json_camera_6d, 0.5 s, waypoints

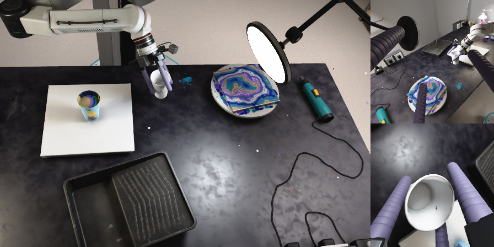R -74 -129 1201, 36 85 39, 47 20 -86, 69. L 282 -562 1159, -49 72 -49, -86 -47 17, 116. Camera 1819, 12 -57 -81
{"right": {"position": [-0.074, -0.129, 1.201], "rotation": [0.807, -0.495, 0.323, 0.466, 0.198, -0.862], "gripper": 0.069}, "left": {"position": [0.282, -0.562, 1.159], "rotation": [0.106, -0.505, -0.856, -0.863, -0.474, 0.173], "gripper": 0.116}}

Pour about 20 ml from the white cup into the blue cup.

{"right": {"position": [-0.170, -0.128, 1.163], "rotation": [0.825, -0.565, 0.002, 0.284, 0.412, -0.866], "gripper": 0.068}, "left": {"position": [0.282, -0.561, 1.159], "rotation": [0.106, -0.506, -0.856, -0.864, -0.473, 0.173], "gripper": 0.116}}
